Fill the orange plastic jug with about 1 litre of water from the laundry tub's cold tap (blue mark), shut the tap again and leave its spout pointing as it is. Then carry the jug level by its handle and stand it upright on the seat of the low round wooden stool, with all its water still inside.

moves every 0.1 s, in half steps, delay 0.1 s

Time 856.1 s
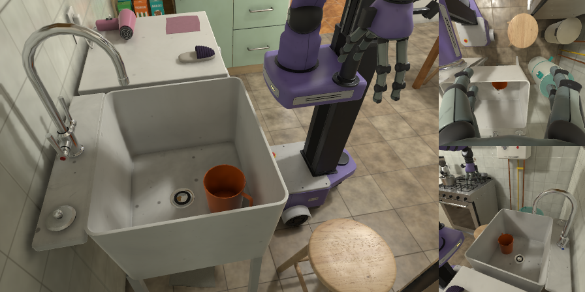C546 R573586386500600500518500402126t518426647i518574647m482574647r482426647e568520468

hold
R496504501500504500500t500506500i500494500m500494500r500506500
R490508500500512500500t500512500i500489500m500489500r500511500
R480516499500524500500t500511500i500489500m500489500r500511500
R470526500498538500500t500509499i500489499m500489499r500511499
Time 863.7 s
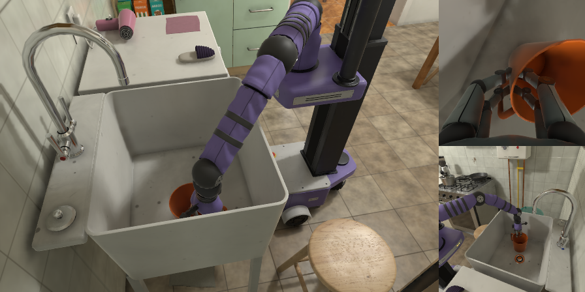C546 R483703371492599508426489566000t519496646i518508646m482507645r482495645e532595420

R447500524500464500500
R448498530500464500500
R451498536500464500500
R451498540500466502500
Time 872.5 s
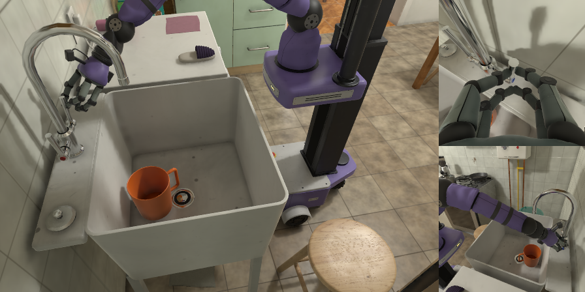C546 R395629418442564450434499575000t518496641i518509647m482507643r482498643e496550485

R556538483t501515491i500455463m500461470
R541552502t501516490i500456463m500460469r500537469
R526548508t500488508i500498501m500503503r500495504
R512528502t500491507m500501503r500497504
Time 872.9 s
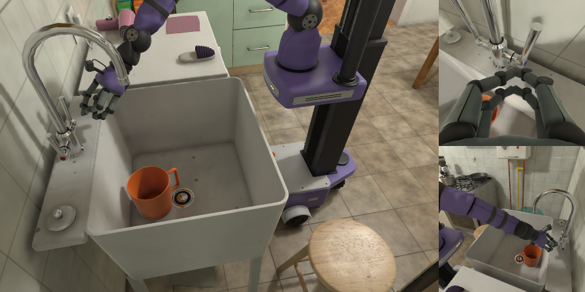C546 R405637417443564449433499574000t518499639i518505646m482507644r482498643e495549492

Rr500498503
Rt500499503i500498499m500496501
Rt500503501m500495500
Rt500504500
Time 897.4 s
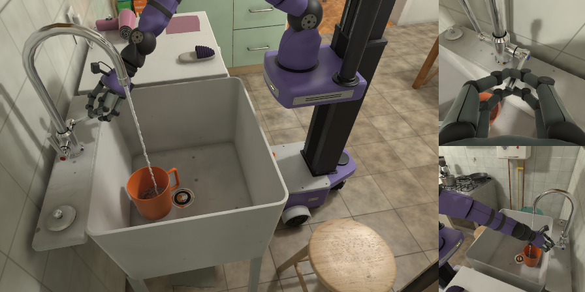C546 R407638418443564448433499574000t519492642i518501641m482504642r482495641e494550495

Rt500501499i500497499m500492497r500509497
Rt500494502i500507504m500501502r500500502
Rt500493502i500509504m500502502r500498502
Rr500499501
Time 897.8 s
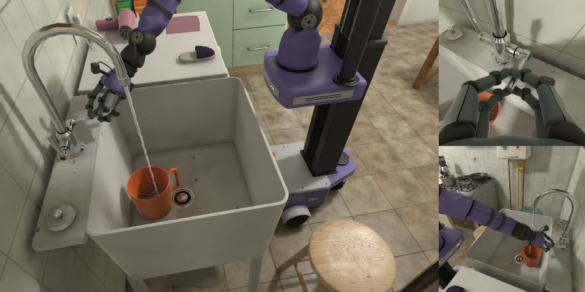C546 R407638418443564448433499574000t519489642i518503642m482506643r482494643e494550495

Rt500504499i500495498m500492496r500508496
Rt500520491i500475485m500475483r500526483
Rt500531482i500461470m500462467r500538467
R500498502t500527483i500466471m500463466r500537466
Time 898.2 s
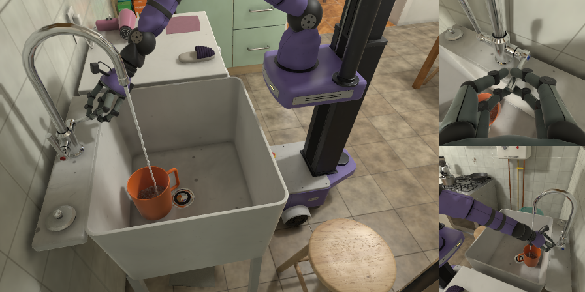C546 R407638417443564448433499574000t519490642i518502642m482505643r482494643e494550495

R499500504t500520487i500473479m500469475r500531475
R499500504t500513492i500480487m500476484r500524485
R498498502t500507496i500489493m500484491r500516492
Rt500500499i500498499m500492497r500507497
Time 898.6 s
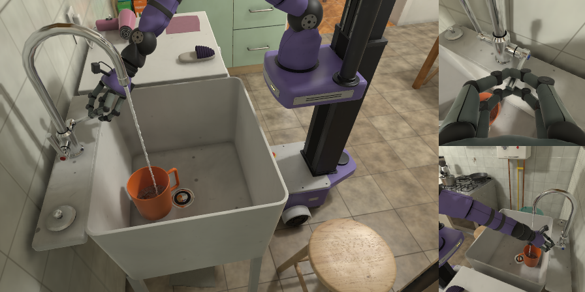C546 R407638418442564448433499574000t519492642i518502641m482505642r482495641e494550496

Rt500493502i500508504m500501502r500498502
Ri500508504m500502502r500498502
Rt500495502m500501501
Rt500510496i500488493m500485491r500515491
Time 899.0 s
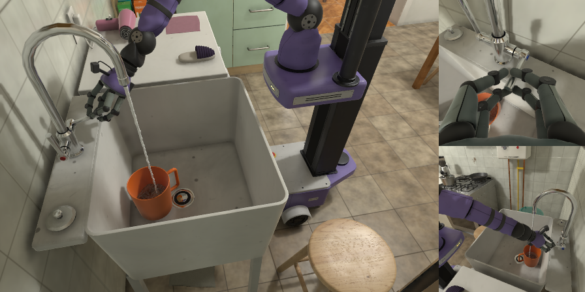C546 R407638418442563448433499574004t519486643i518506644m482507644r482493644e494550496

Rt500525488i500470479m500467477r500533477
R504502497t500531481i500462468m500460466r500539466
Rt500524485i500469475m500464470r500536471
Rt500517490i500476483m500471479r500529479
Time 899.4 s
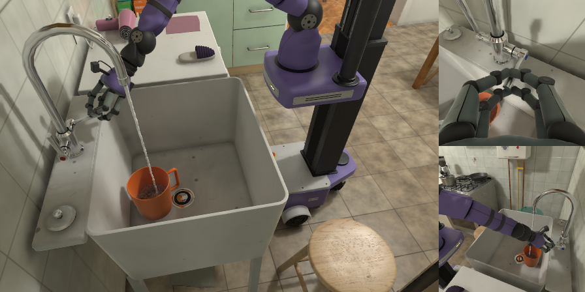C546 R407638418442564449433499574000t519492642i518502641m482504642r482495642e494550496

R502498498t500511494i500483490m500479487r500521487
Rt500504497i500492496m500487493r500513493
Rt500497501i500501501m500496499r500504499
Rt500493502i500508504m500502502r500498502
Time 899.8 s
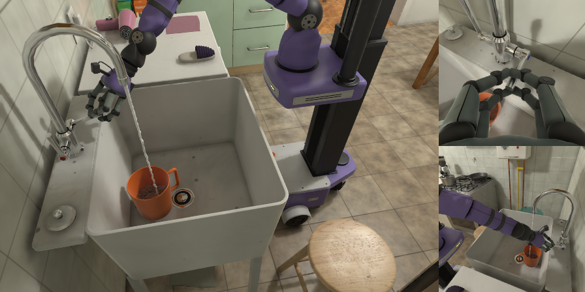C546 R407638418443564448433499574000t519491642i518502641m482505642r482495642e494550496

Rt500494502i500508504
Rt500501500i500499500m500495498r500505498
R499500504t500518492i500478486m500476484r500523484
Rt500530482i500463470m500463468r500537468
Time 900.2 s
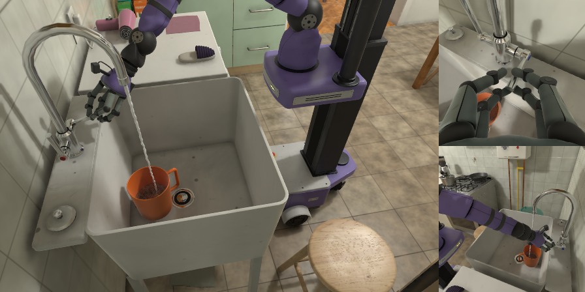C546 R407638417443563448433499574005t519486644i518507644m482507644r482493644e494550495

R500500500t500527483i500466471m500463466r500537467
Rt500521487i500472479m500468475r500531476
Rt499514491i500480486m500475483r500524484
Rt499507495i500488493m500483490r500517491
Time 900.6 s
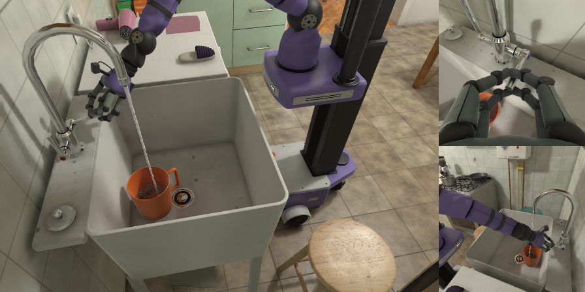C546 R407638418443564448433499574000t519492642i518502641m482504642r482495641e494550496

Rt500501499i500497499m500491497r500509497
Rt500494502i500507504m500500502r500499502
Rt500493502i500509504m500502502r500498502
R502498500t500495502m500501501
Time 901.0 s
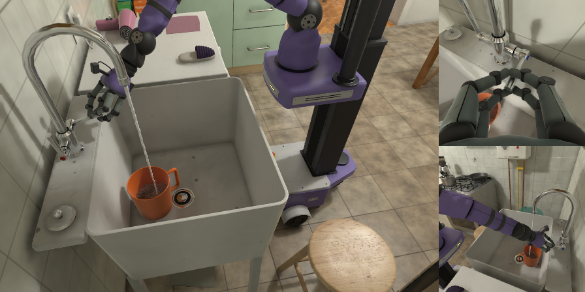C546 R407638418442564448433499574000t519489642i518503642m482506643r482494643e494550496

Rt500509496i500489494m500485491r500515491
R498500502t500525488i500469479m500469477r500531477
R496500503t500531481i500460468m500462465r500538466
R498498502t500524485i500469475m500465470r500535471
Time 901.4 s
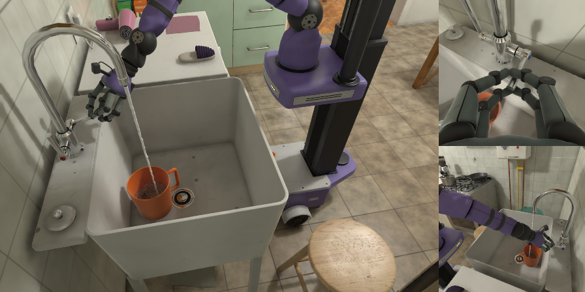C546 R407638418443564448433499574000t518491642i518502641m482505643r482495642e494550495

Rt500517490i500476483m500472479r500528480
Rt500511494i500484490m500479487r500520488
Rt500504498i500492496m500487494r500513494
Rt500497501i500502501m500495499r500504500
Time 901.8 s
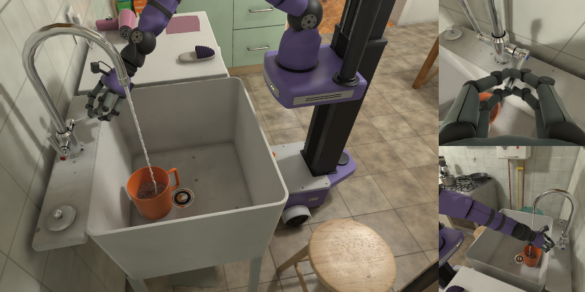C546 R407638418442564448433499574000t518492642i518502641m482505642r482495641e494550496

Rt500492503i500508505m500502503r500498503
Ri500508504m500501502r500498502
Rt500501500i500499500m500495498r500505498
Rt500518491i500478486m500476483r500523484
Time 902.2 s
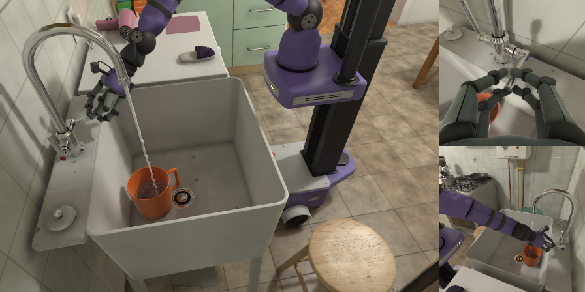C546 R407638418442563448433499574005t518485644i518506644m482507645r482493644e494550496

Rt500531482i500463471m500463468r500537469
R504500497t500527482i500466471m500463466r500537467
Rt500520487i500473479m500469475r500531476
Rt500513492i500480487m500476484r500524485
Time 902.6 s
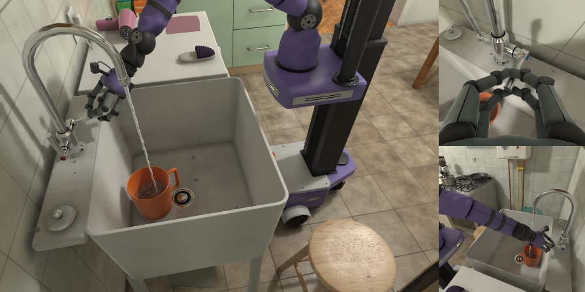C546 R407638418442564449433499574000t518492642i518501641m482504642r482495641e494550496

R500500500t500507496i500489493m500484491r500516491
R502498498t500500499i500498499m500492497r500507497
Rt500494502i500508504m500501502r500498502
R500500498t500493502i500508504m500502502r500498502
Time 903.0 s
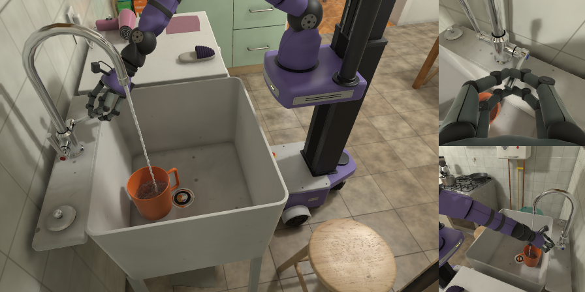C546 R407638418443564448433499574000t518491642i518502641m482505642r482495642e494550496

Rt500495502m500501501
Rt500510496i500488493m500485491r500515492
Rt500525487i500470479m500469476r500531477
Rt500531481i500461468m500462465r500538466
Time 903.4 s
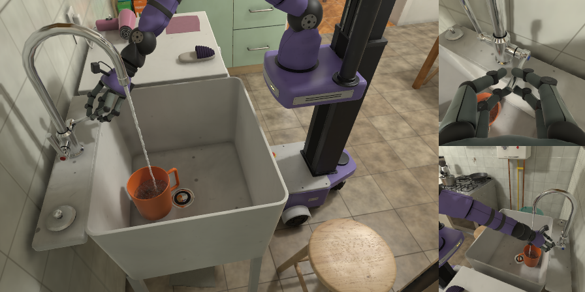C546 R407638418443563448433499574003t518487643i518506643m482506644r482494643e494550496

Rt500522487i500471478m500467474r500532474
Rt500515492i500479486m500475483r500525483
Rt500508495i500487492m500482490r500517490
Rt500502499i500496499m500490497r500509497
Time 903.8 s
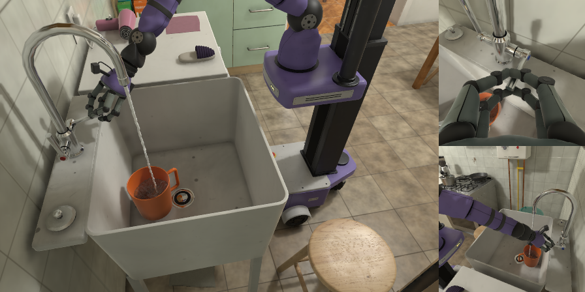C546 R407638418443564448433499574000t518492642i518501641m482505641r482495641e494550495

Rt500495502i500505504m500499502r500500502
Rt500493502i500508504m500502502r500498502
Ri500507503r500499501
Rt500508497i500491495m500487493r500513493
